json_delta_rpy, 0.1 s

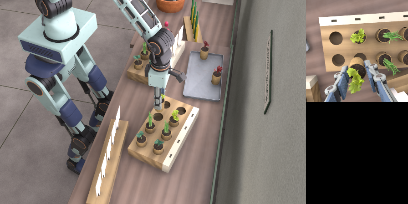R 534 -131 143, 0 1 -100, 15 -99 -1, 36. Camera 823 -858 1091, -25 58 -77, 92 40 0

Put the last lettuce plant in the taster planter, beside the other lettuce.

{"arm": {"position": {"x": -0.9, "y": -1.2, "z": -6.1}}}
